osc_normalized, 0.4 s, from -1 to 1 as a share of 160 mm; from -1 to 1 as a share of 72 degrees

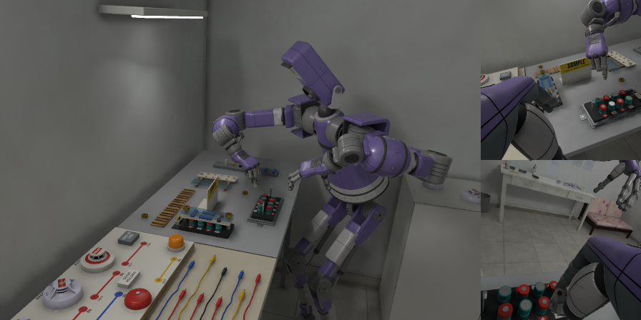R 398 -14 955, -30 7 -95, -24 96 14, 2, tips 15 35 124, 16 58 126, 7 45 63, -10 42 56. L 361 297 1062, -27 -32 -91, -76 65 0, 96, tips 15 12 123, 21 -106 124, 4 -106 125, -13 -107 122. Base. Camera 1111 1274 1582, -42 -84 -35, -90 43 5

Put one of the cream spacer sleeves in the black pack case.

[0.053, 0.487, -0.081, -0.090, -0.037, 0.182, 1.00, 0.000, 0.000, 0.000, 0.000, 0.000, 0.000, 0.000, 0.000, 0.000, 0.000, 0.000, 0.000, 0.000, 0.000, 0.000, 0.000, 0.000, 0.000, -1.00, 0.000, 0.000, 0.000, 0.000, 0.000, 0.000, 0.000, 0.000, 0.000, 0.000, 0.000, 0.000, 0.000, 0.000, 0.000]
